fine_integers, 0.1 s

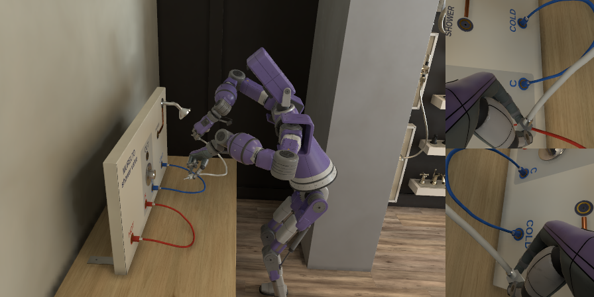R 503 -77 1077, 36 -50 -79, 65 74 -16, 7, tips 15 29 124, 16 56 125, 6 45 63, -10 42 56. L 484 342 1077, 37 49 -79, -71 69 10, 5, tips 17 -32 124, 16 -60 125, 6 -45 63, -10 -43 55. Base. Camera 322 1800 1875, 2 -91 -42, -100 -4 3
50263,-7654,107692,8364,24113,-4984,664,1464,2897,12409,1601,5621,12544,631,4500,6332,-983,4232,5611,48421,34246,107711,-9522,23557,4501,505,1683,-3212,12399,1557,-5971,12531,612,-4462,6258,-1019,-4330,5546,0,0,0

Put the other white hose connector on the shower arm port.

51232,-3772,111177,6439,24784,-4689,0,2002,6777,10609,2402,2117,10445,627,4493,6310,-978,4156,5653,49821,34315,111087,-7555,24340,3743,0,2080,-6874,10599,2353,-2484,10634,607,-4474,6267,-1018,-4333,5539,-4,0,0
